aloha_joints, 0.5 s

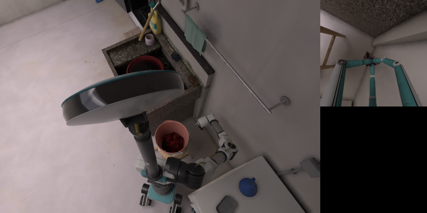R joints 52 36 -77 65 -131 44 -88, 644 -207 458, 37 4 -93, 58 -79 20, 3, tips 0 -12 195, 7 -1 198, -5 -2 199. Torso joints 259. Base. Camera -56 -149 2230, 39 19 -90, 27 -96 -9
[0.916, 0.631, -1.346, 1.136, -2.292, 0.764, -1.539, 0.02, 0.000, -0.012, 0.195, 0.007, -0.001, 0.198, -0.005, -0.002, 0.199, 0.259, 0.000, 0.000, 0.000]

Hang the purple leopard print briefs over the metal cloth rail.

[0.888, 0.606, -1.362, 1.074, -2.242, 0.747, -1.584, 0.37, 0.000, 0.017, 0.182, -0.042, -0.024, 0.166, 0.044, -0.026, 0.165, 0.310, 0.000, 0.000, 0.000]
